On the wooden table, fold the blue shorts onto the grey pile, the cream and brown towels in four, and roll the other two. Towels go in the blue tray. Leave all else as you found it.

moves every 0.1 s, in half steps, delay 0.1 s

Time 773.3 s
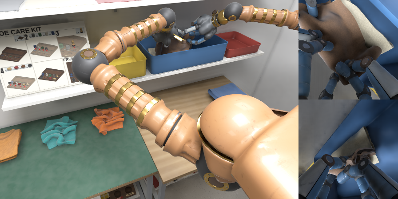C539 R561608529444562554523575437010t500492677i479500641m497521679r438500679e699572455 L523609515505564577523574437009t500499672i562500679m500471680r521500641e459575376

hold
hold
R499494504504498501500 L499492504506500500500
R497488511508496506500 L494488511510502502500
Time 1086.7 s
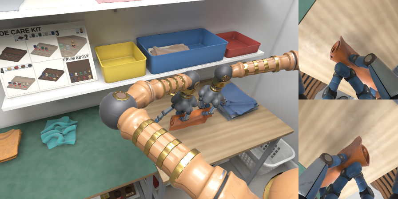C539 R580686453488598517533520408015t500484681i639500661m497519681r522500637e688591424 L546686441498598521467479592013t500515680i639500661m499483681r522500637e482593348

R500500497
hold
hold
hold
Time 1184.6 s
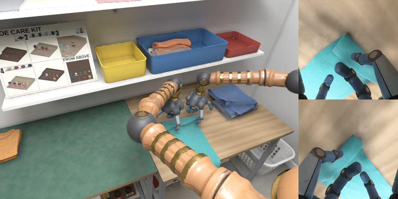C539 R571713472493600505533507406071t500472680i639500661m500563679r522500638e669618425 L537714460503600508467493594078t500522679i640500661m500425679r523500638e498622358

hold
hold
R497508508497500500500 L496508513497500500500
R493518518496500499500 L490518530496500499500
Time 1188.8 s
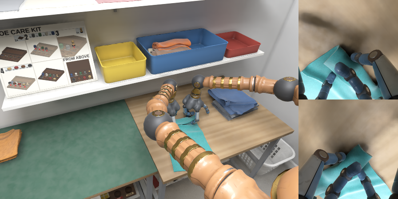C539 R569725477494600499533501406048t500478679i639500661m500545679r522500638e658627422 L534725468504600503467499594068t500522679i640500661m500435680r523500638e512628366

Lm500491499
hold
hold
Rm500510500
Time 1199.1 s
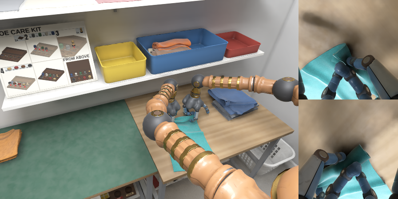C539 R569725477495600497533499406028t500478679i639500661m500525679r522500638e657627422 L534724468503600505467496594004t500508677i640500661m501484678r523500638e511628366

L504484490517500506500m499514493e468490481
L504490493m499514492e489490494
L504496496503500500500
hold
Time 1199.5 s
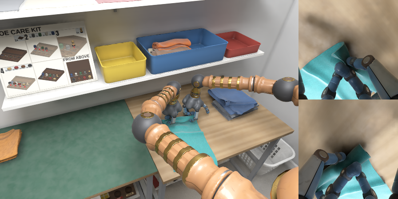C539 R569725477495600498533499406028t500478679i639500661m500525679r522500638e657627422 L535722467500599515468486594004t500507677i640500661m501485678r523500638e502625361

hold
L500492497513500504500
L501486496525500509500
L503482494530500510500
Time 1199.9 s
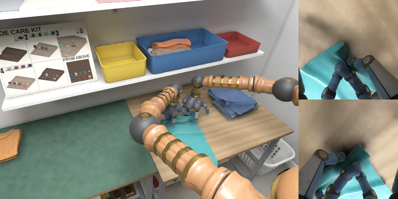C539 R569725477495600497533499406028t500478679i639500661m500525679r522500638e657627422 L534721467497598521468479592003t500508677i640500661m501485678r523500638e500624359

L503484494531500509500
L503490494528500509500
L503494494525500509500
L503496494525500509500
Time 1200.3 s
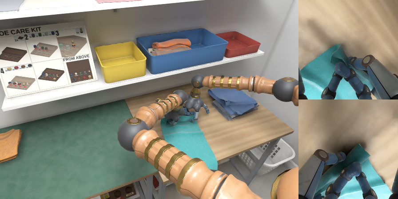C539 R569725477495600498533499406028t500478679i639500661m500525679r522500638e657627422 L535718467490590542470457585003t500508677i640500661m501485677r523500638e491623352

L503496494527500507500
L503496494527500507500e487518481
L503496494527500510500
L503494494527500510500
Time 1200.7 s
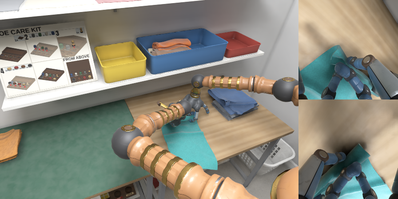C539 R569725477495600498533499406028t500478679i639500661m500525679r522500638e657627422 L535717467485579559474439575003t500508677i640500661m501486677r523500638e487626346

L503496494524500507500
L501496496516500504500
hold
hold
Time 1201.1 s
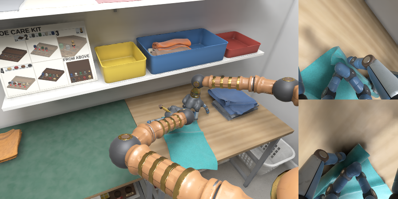C539 R569725477495600498533499406028t500478679i639500661m500525679r522500638e657627422 L535716467481570569477428566003t500509677i640500661m500486677r523500638e485632342

hold
L510504479
L516508459
L513512459
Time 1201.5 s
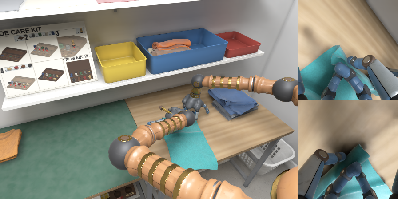C539 R569725477495600497533499406028t500478679i639500661m500525679r522500638e657627422 L536717464481570569477428566003t500509677i640500661m500486677r523500638e484633341

L509516469
L507510485
L503502494
hold
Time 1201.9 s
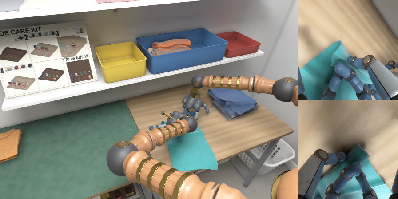C539 R569725477495600498533499406028t500478679i639500661m500525679r522500638e657627422 L538719459481569569477428566003t500509677i640500661m500486677r523500638e483636338

L501498499
hold
L498496507
L494494520
L491492525
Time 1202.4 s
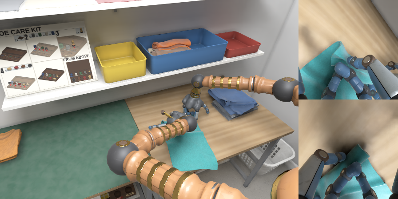C539 R569725477495600498533499406028t500478679i639500661m500525679r522500638e657627422 L537719460481570569477428566003t500509677i640500661m500486677r523500638e483636338

L494492525
L491498528
L490506530
L496510516
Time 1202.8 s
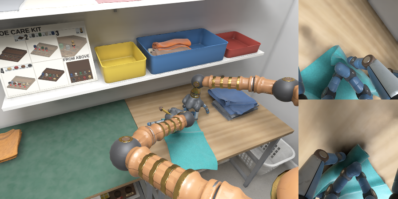C539 R569725477495600498533499406028t500478679i639500661m500525679r522500638e657627422 L535719467481570569477428566003t500509677i640500661m500486677r523500638e485634341

L503514494
L510514473
L515510458
L510504468
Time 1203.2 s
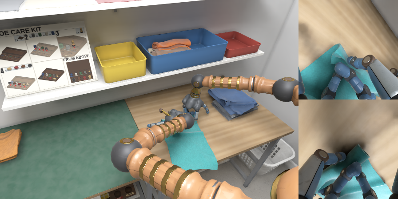C539 R569725477495600498533499406028t500478679i639500661m500525679r522500638e657627422 L536722464481570569477428566003t500509677i640500661m500486677r523500638e486636341

L506500489
hold
L501500499
hold
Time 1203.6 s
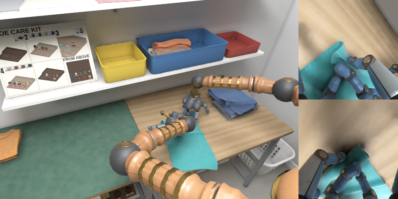C539 R569725477495600498533499406028t500478679i639500661m500525679r522500638e657627422 L537723462481570569477428566003t500509677i640500661m500486677r523500638e485638339

L503498494
L507498482497500500500
L512500469493500498500
L509500477
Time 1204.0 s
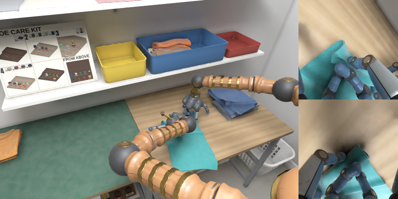C539 R569725477495600498533499406028t500478679i639500661m500525679r522500638e657627422 L537723459482571568477429567003t500509677i640500661m500486677r523500638e484638339

L503500492
hold
hold
L501496499489500497500
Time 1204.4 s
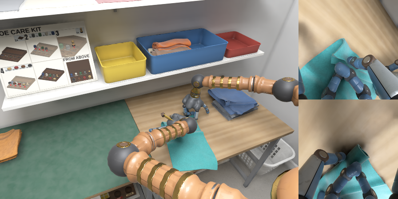C539 R569725477495600498533499406028t500478679i639500661m500525679r522500638e657627422 L538724457482572567476431568003t500509677i640500661m500486677r523500638e484637338

L501494499479500493500
L501494501475500491500
L501494501475500491500
L501492501475500491500
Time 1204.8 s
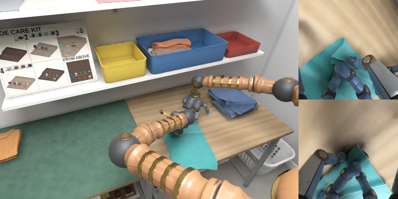C539 R569725477495600498533499406028t500478679i639500661m500525679r522500638e657627422 L538723457486582555473443578004t500508677i640500661m501486677r523500638e484631342

L499494499473500490500
L500494500473500490500
L500494500473500493500
L500496500473500493500
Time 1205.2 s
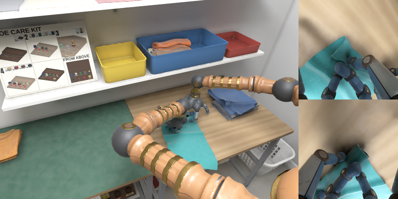C539 R569725477495600498533499406028t500478679i639500661m500525679r522500638e657627422 L538723457492592538469462587004t500508677i640500661m501485677r523500638e487625347

L500498503475500491500
L499498504475500491500
L500498503475500491500
L499498501475500491500
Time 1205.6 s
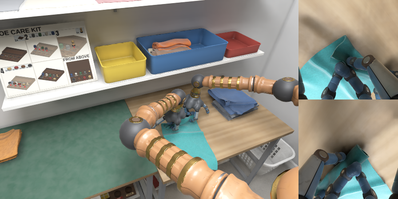C539 R569725477495600498533499406028t500478679i639500661m500525679r522500638e657627422 L538723457499598519467482593004t500507677i640500661m501484678r523500638e493623353

L499498501476500493500
L501498499484500496500m499514493e536502529
hold
hold
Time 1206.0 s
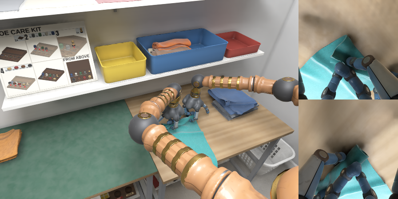C539 R569725477495600498533499406028t500478679i639500661m500525679r522500638e657627422 L538723457504600505467497594004t500507676i640500661m501484678r523500638e499624359

L500498497
Lt500498498m499500499
Lt500509500m499493501
Lt500509500
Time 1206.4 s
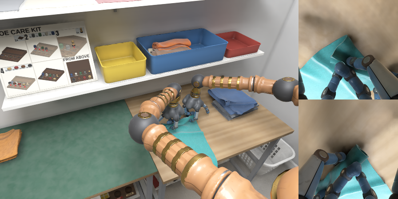C539 R569725477495600498533499406028t500478679i639500661m500525679r522500638e657627422 L538723457504600505467497594006t500508676i640500661m500483678r523500638e500623359

Lt500509500m500493500
Lt500513502m500493500
Lt500514503m500493500
hold
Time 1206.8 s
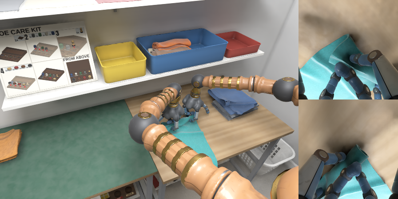C539 R569725477495600498533499406028t500478679i639500661m500525679r522500638e657627422 L538723457504600505467497594028t500522677i640500661m500474679r523500638e500624359

hold
hold
hold
L497494511499500499500
L494488523
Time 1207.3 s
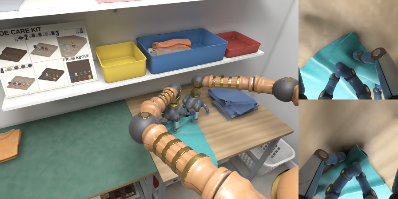C539 R569725477495600498533499406028t500478679i639500661m500525679r522500638e657627422 L538723457504600505467497594040t500530679i640500661m500471679r523500638e500624359

L497490517497500500500
hold
hold
hold
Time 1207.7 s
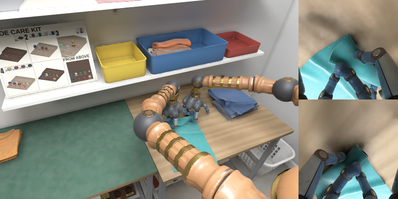C539 R569725477495600498533499406028t500478679i639500661m500525679r522500638e657627422 L537722461504600503467499594040t500530679i640500661m500471679r523500638e503624362

hold
hold
hold
L509496475
L515492455
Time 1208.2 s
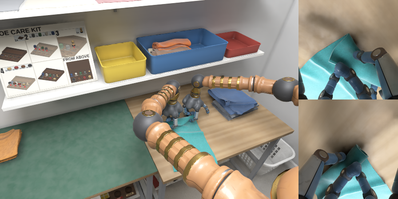C539 R569725477495600498533499406028t500478679i639500661m500525679r522500638e657627422 L537722460504600503467499594040t500530679i640500661m500471679r523500638e503623361

L507482468
L500476494e501490501
L491490528e531496523
L485504551e555508539
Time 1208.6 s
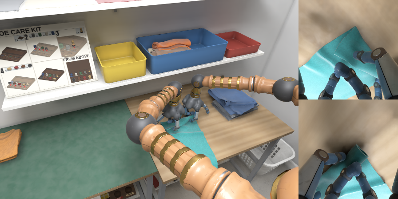C539 R569725477495600498533499406028t500478679i639500661m500525679r522500638e657627422 L538719455504600504467498594040t500530679i640500661m500471679r523500638e498622358

L488506537500500500500
hold
L500496497
hold
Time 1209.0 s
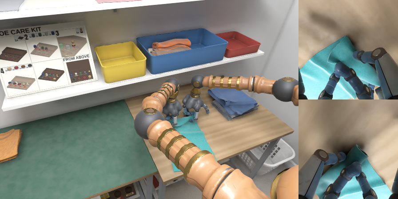C539 R569726477495600497533499406028t500478679i639500661m500525679r522500638e657627422 L536720462505600503467499594040t500530679i640500661m500471679r523500638e504622362

hold
hold
L509498477
L516498456
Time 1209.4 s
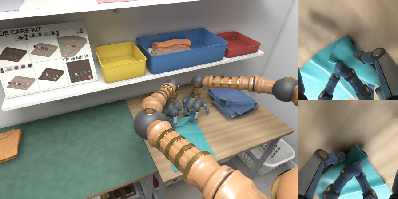C539 R569725477495600498533499406028t500478679i639500661m500525679r522500638e657627422 L536720462504600503467498594040t500530679i640500661m500471679r523500638e504622362

L516498448
L515496452
L510486470
L506478492e503486506
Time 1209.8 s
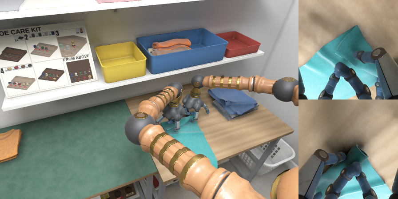C539 R569725477495600498533499406028t500478679i639500661m500525679r522500638e657627422 L539720452504600504467498594040t500530679i640500661m500471679r523500638e496622356

L503484500e508490509
hold
L500498497
hold
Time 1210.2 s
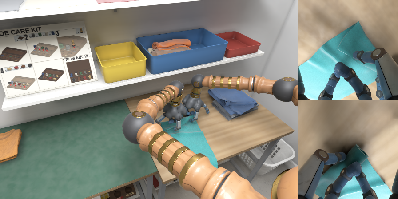C539 R569725477495600497533499406028t500478679i639500661m500525679r522500638e657627422 L540717452504600504467498594040t500530679i640500661m500471679r523500638e495620356

hold
hold
L493498524
L484496552
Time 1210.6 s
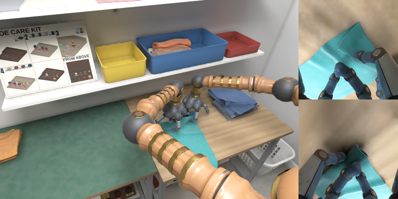C539 R569725477495600498533499406028t500478679i639500661m500525679r522500638e657627422 L539717451504600503467498594040t500530679i640500661m500471679r523500638e495620356

L481496561
L481500555
L487514538
L494530517e539518523
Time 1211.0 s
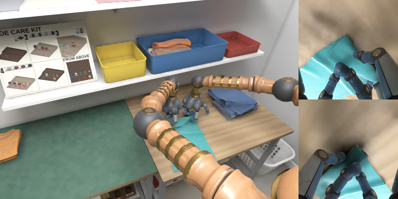C539 R569725477495600498533499406028t500478679i639500661m500525679r522500638e657627422 L535717464505600503467499594040t500530679i640500661m500470679r523500638e505622363

L499538504
L499534499
L500520497
hold
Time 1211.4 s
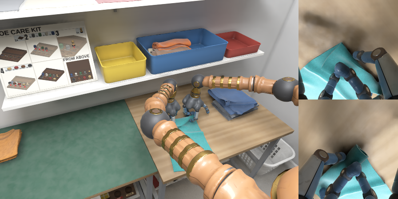C539 R569725477495600498533499406028t500478679i639500661m500525679r522500638e657627422 L534725466505600503467499594040t500530679i640500661m500471679r523500638e509625365

L503500497
hold
Lt500490500m500507501
Lm500507501
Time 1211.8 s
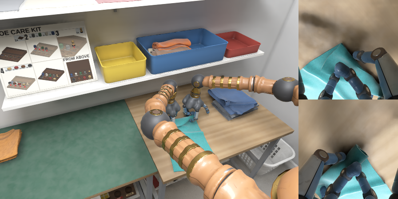C539 R569725477495600498533499406028t500478679i639500661m500525679r522500638e657627422 L534725466504600503467498594039t500530679i640500661m500471679r523500638e509626365

Lm500507500
Lm500505500
hold
Lm500502500
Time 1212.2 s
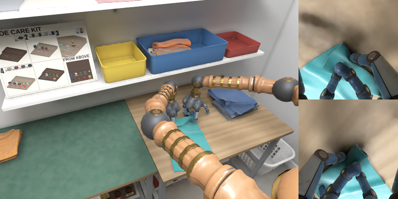C539 R569725477495600498533499406028t500478679i639500661m500525679r522500638e657627422 L534725466504600503467499594023t500520679i640500661m500478679r523500638e509626365

hold
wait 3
L502488493
L503480489
L503484492
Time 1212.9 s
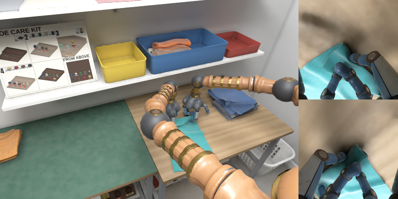C539 R569725477495600498533499406028t500478679i639500661m500525679r522500638e657627422 L534724466504600503467498594021t500520679i640500661m500480679r523500638e509625365

hold
hold
hold
Lt500507500m500493500
hold
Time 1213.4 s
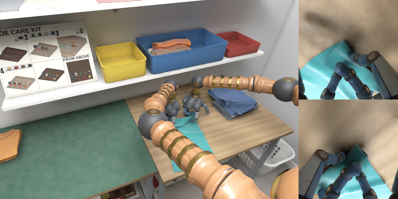C539 R569725477495600498533499406028t500478679i639500661m500525679r522500638e657627422 L534723465504600503467498594021t500520679i640500661m500480679r523500638e507624364

Lt500506500
hold
hold
hold
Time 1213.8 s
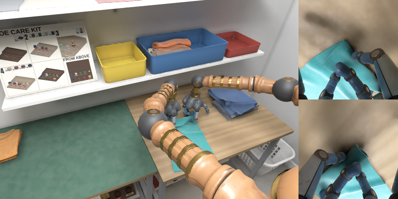C539 R569725477495600498533499406028t500478679i639500661m500525679r522500638e657627422 L534723465504600503467498594035t500527679i640500661m500473679r523500638e507624364

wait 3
L503502492
L504506487
L503512492
L503514497
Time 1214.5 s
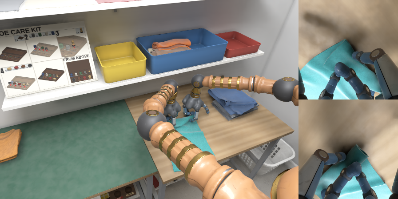C539 R569725477495600498533499406028t500478679i639500661m500525679r522500638e657627422 L535724464504600503467498594034t500527679i640500661m500473679r523500638e506625363

hold
hold
hold
Lt500493500m500507500
Lt500490500
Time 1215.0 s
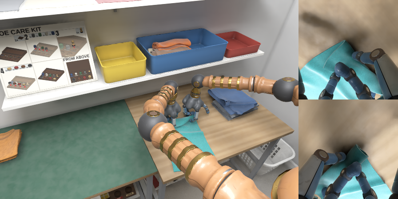C539 R569725477495600498533499406028t500478679i639500661m500525679r522500638e657627422 L535725464504600503467499594034t500527679i640500661m500474678r523500638e507626364

Lm500507500
Lm500505501
hold
L500502497
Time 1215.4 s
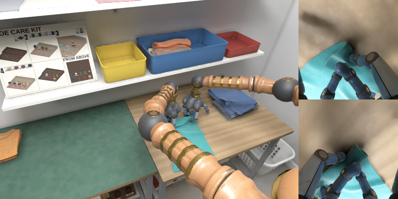C539 R569725477495600498533499406028t500478679i639500661m500525679r522500638e657627422 L535725464504600503467499594017t500518679i640500661m500481679r523500638e507626364

hold
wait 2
Lt500481492m500515492
hold
Lt500482491m500514492
